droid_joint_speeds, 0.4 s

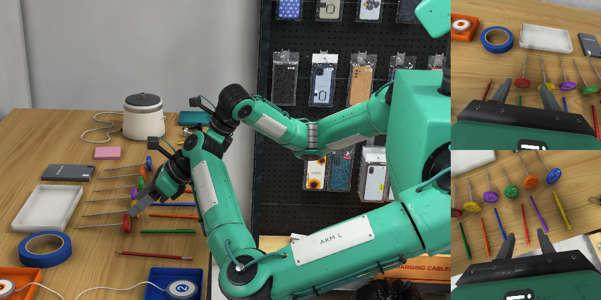R joints 42 40 -32 118 40 -105 -132, 603 -267 84, 48 -4 -87, -10 -99 -1, 48. L joints 62 6 -66 88 -164 89 64, 713 -58 75, 73 0 -68, 0 -100 -1, 62. Torso joints 597. Camera 415 1143 750, 7 -91 -40, -100 -9 2

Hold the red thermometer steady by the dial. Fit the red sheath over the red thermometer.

[0.00, -0.06, -0.07, -0.24, -0.09, 0.19, -0.10, 0.77, 0.11, 0.07, -0.27, -0.14, 0.13, -0.21, 0.21, 0.51, 0.001]
